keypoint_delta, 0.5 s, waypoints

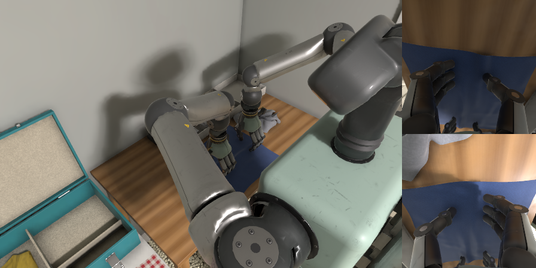R 171 861 850, 2 100 -2, 71 -3 -70, 50, tips 0 -33 144, 23 35 146, 0 35 146, -23 35 146. L 45 860 718, 2 100 -2, -72 3 70, 53, tips 0 36 145, 23 -35 146, 0 -35 146, -23 -35 147. Base. Camera 886, -2 69 72, 100 3 0

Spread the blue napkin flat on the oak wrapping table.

R500500500503500497497500503t500500500i500497500m500497500r500497500 L500500500504500496496500504t500498500i500503500m500504500r500504500 B500500500
